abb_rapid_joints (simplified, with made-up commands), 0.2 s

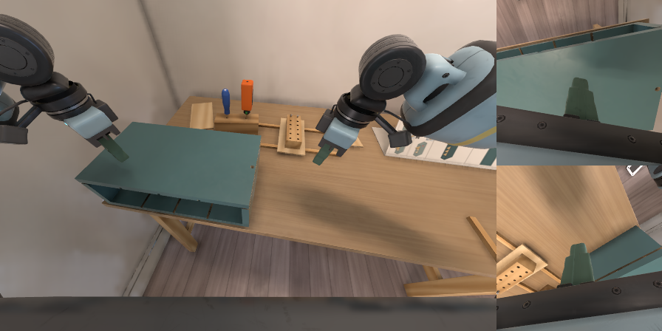R joints 119 45 -75 112 95 -95 10, 481 -173 193, 4 14 -99, -84 54 4, 0. L joints 117 60 -69 112 96 -103 19, 471 295 215, 3 -7 -100, 56 83 -4, 0. Torso joints 356. Base. Head 0 50. Camera 208 0 492, 64 0 -77, 0 -100 0
T_ROB_R: MoveAbsJ [119.1,44.8,-75.3,111.8,95.0,-94.7,10.5], v10, fine, tool0;
T_ROB_R: g_MoveTo 0.0;
T_ROB_L: MoveAbsJ [117.3,59.6,-68.6,112.3,96.4,-103.4,19.5], v10, fine, tool0;
T_ROB_L: g_MoveTo 0.0;
Set_torso [355.7];
Set_base [0.0,0.0,0.0];
Set_head [0.1,50.0];

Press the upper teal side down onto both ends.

T_ROB_R: MoveAbsJ [120.5,39.2,-76.4,112.9,94.9,-95.7,29.8], v200, fine, tool0;
T_ROB_L: MoveAbsJ [118.0,65.2,-70.6,109.7,95.3,-103.7,20.5], v300, fine, tool0;
Set_torso [354.4];
